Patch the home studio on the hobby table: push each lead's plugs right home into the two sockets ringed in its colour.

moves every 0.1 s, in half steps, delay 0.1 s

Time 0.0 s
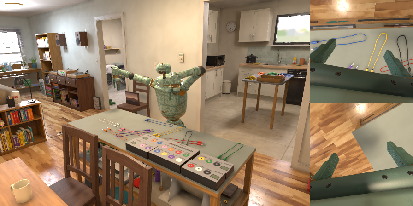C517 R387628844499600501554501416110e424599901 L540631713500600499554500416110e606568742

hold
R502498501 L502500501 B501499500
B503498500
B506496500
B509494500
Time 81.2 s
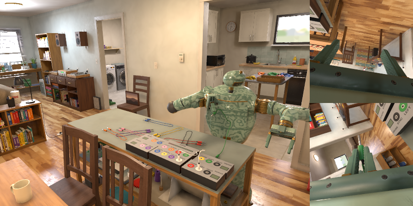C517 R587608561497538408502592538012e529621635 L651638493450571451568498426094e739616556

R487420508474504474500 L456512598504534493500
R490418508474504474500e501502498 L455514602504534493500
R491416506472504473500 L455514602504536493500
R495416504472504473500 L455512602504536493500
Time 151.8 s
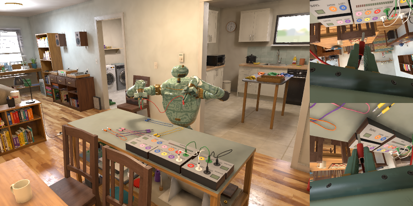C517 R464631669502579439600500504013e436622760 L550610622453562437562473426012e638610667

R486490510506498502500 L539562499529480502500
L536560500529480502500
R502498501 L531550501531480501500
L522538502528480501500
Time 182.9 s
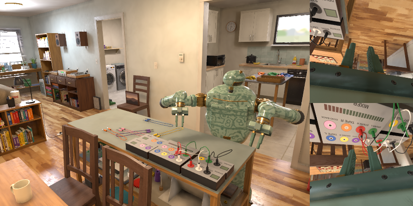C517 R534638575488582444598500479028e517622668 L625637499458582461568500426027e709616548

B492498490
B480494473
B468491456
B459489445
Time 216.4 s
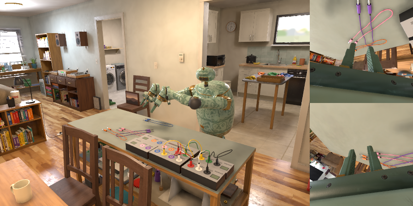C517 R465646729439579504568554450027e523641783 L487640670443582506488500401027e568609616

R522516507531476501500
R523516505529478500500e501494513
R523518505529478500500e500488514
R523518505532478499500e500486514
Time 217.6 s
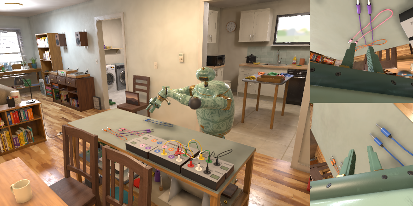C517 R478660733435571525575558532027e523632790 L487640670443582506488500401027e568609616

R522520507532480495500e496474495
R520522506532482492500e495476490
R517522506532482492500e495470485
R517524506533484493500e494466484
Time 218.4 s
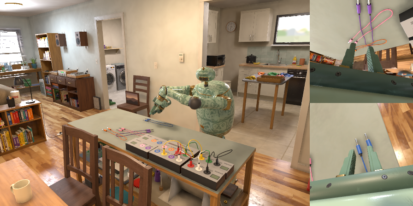C517 R485670736434562541566523572027e521621785 L487640670443582506488500401027e568609616

R505524508531486489500e496486473
R503518507523490491500e498498482
R501512506516494494500
R501506503
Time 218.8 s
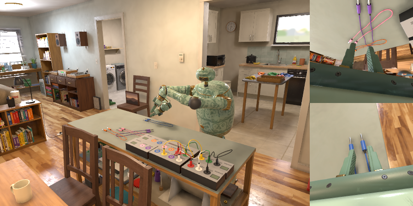C517 R486674737434558548560502580027e520618780 L487640670443582506488500401027e568609616

hold
R501498498500500500500
hold
R499500502
R489506510500496500500
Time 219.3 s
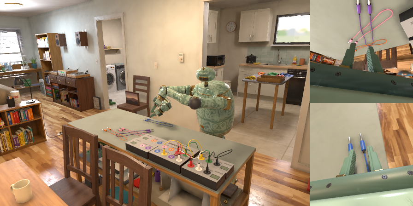C517 R486675737434557549560500580027e520619779 L487640670443582506488500401027e568609616

R479514517500494500500
R474524521499494502500
R470530524499494502500
R473534520
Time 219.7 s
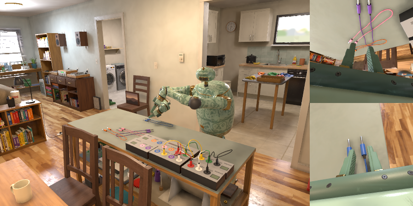C517 R481679741433557547557500582027e520624784 L487640670443582506488500401027e568609616

R480536516
R489528510
R498518503
R502510501
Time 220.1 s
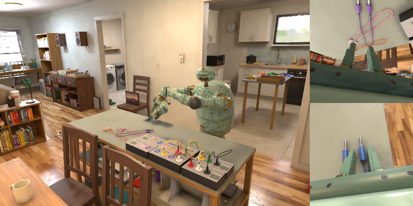C517 R477686744432557546556500583028e522630787 L488640670443582506488500401027e568609615

hold
hold
R504506500
R507502500498500499473
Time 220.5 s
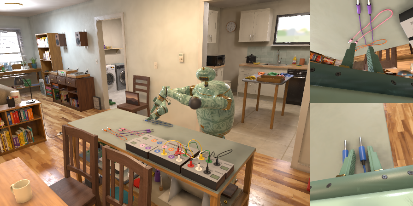C517 R477686744431556546556500583027e522631787 L488640670443582506488500401027e568609616

hold
R507502497497500498500
hold
hold
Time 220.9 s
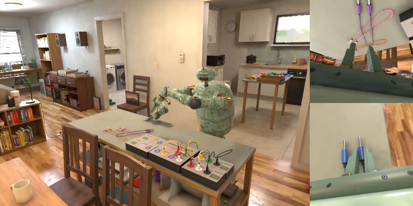C517 R478686744432557546556500583013e522630787 L488640670443582506488500401027e568609616

hold
R501498498
R502482497492500502500
R501460491483502504500
R501438479474504507500
R500422467468506508500
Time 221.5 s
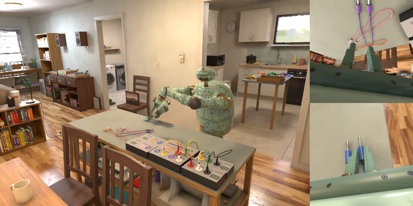C517 R478682743431559543556506583013e522628789 L487640670443582506488500401027e568609615

R499418457466506509500
R499420450465504510500
R500420445465504510500
R499422442464504508500
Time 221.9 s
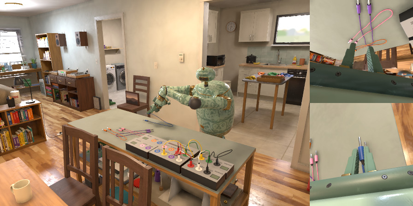C517 R477665734428563530558530576013e522621790 L487640670443582506488500401027e568609615

R499422440464502508500
R500422438464500508500
R501422436464500508500
R500424438463500505500
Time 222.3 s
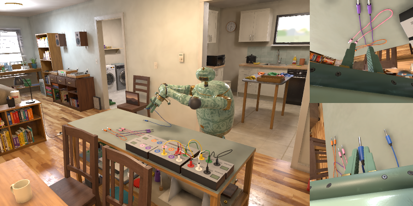C517 R477648721425564514557553563013e521614786 L487640670443582506488500401027e568609616

R500422438463498505500
R500422438463498505500
R500422438463498505500
R500422441463498505500
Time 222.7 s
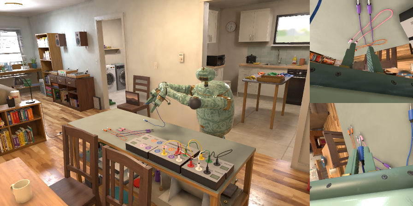C517 R477632707422563496554570546013e521609781 L487640670443582506488500401027e568609616

R501420443462496507500
R501418446463494505500
R499418450462494504500
R500418452462494504500
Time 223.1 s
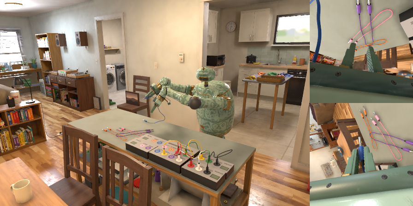C517 R476614694421557477551582526013e521606776 L487640670443582506488500401027e568609616

R501416458463494502500
R502414463465494503500 L503498502500500500540
R502412471465492503500 L517502514500498500540
R502410478463492502500 L535506527500496500540
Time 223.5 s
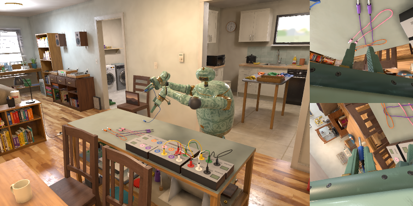C517 R476597685421546460549587505013e521604772 L488640670443582506488500401028e568609616

R504406486463490502500 L556510543500496500534
R504404493465490503500 L570512555500496500500
R504406498468492501500 L575514561500494500500
R503412499471492500500 L577516562
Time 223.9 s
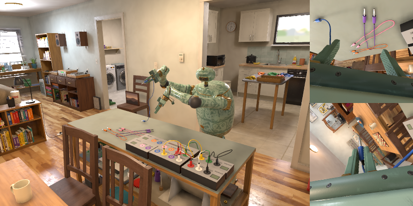C517 R476577681424532444548586485013e522601771 L498642678443582505491500400093e568606616

R504422498476492501500 L575514561500496500500
R504434498482494502500 L573514557500494500500
R503446499486496500500 L556510543
R502458501490498501500 L536506528501498498500
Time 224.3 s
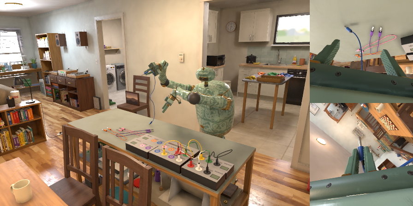C517 R477560680427521435549583472013e523598769 L514646691442582502496499400093e567600621

R501474498493498500500 L517504514501498498500
R501484498
L502500501
hold
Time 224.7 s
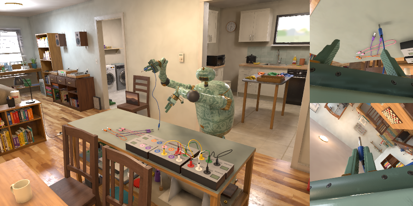C517 R476553680428518433550581468013e523595767 L519647695442582501497500400093e567598624

hold
hold
hold
hold
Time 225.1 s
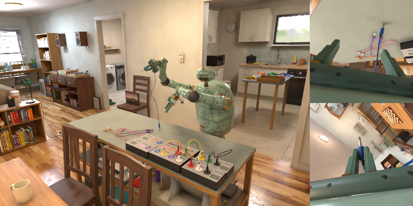C517 R477553680428518433550581468013e523595767 L519647695443582502497500400093e567598624

hold
hold
hold
hold
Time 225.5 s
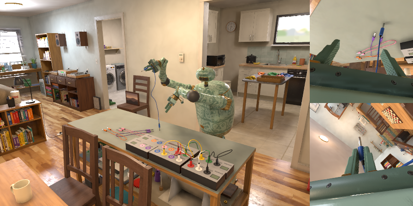C517 R477553680428518433550581468013e523595767 L519647695443582502497500400093e567598624

hold
L499514487497500498460
L495532475492500497460
L489550462492500497460
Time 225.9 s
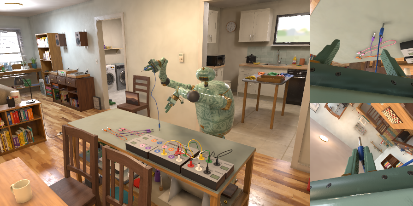C517 R477553680428518433550581468013e523595767 L519648694443582501497499400092e567598624

L483560456492500497481
R503498499 L480562454492500497500
L477562454492500497500
L472562458494500498500
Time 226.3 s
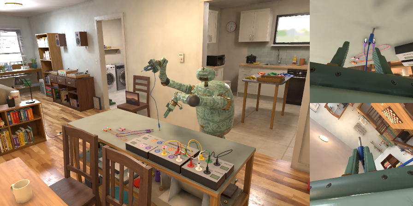C517 R477553680428518433550581468013e523595767 L515661685445583496497493400053e566606619

L466558461494500498500
L462548471
L460538481
L468524491500500500500
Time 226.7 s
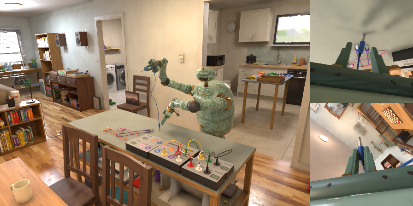C517 R477553680428518433550581468013e524595767 L507673677446584492497489401042e566616616

L481510497
L491502499
hold
hold
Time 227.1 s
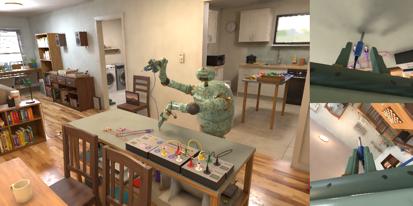C517 R477553680428518433550581468013e524595767 L502677675447584492497489401042e566620617

hold
L498498506488500492500
L495496508480500487460
L496496509484500492460
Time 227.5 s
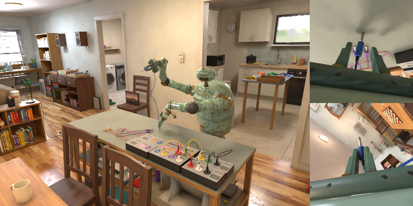C517 R477553680428518433550581468013e524595767 L502677676450586488496484401037e565619619

L501498503492500497479
hold
hold
hold
